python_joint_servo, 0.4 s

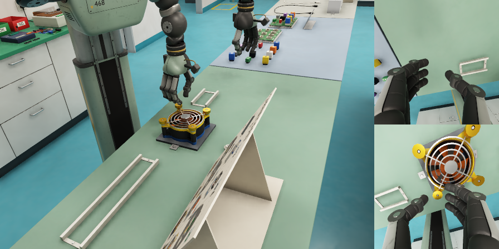R joints 117 -6 -128 108 -45 14 -77, 414 39 109, 1 -2 -100, 14 -99 3, 34, tips 0 -27 145, 23 25 147, 0 25 147, -23 25 146. L joints 130 80 -133 128 -83 4 -128, 370 395 162, -1 -2 -100, 10 -99 2, 34, tips 0 27 145, 23 -25 147, 0 -25 147, -23 -25 146. Torso joints 752. Base. Camera 1149 -475 573, -68 49 -54, 62 78 -8
right.servo_j([2.045, -0.110, -2.233, 1.888, -0.792, 0.245, -1.349])
right.gripper.move(0.034)
right.move_thumb(0.000, -0.027, 0.145)
right.move_index(0.023, 0.025, 0.147)
right.move_middle(0.000, 0.025, 0.147)
right.move_ring(-0.023, 0.025, 0.146)
left.servo_j([2.265, 1.390, -2.314, 2.242, -1.446, 0.069, -2.228])
left.gripper.move(0.034)
left.move_thumb(0.000, 0.027, 0.145)
left.move_index(0.023, -0.025, 0.147)
left.move_middle(0.000, -0.025, 0.147)
left.move_ring(-0.023, -0.025, 0.146)
torso.move(0.752)
base.move(0.000, 0.000, 0.000)

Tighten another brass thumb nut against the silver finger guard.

right.servo_j([2.023, -0.119, -2.243, 1.918, -0.792, 0.203, -1.813])
right.move_ring(-0.023, 0.024, 0.147)
left.servo_j([2.266, 1.388, -2.313, 2.241, -1.447, 0.071, -2.228])
left.move_thumb(0.000, 0.026, 0.145)
left.move_index(0.023, -0.024, 0.146)
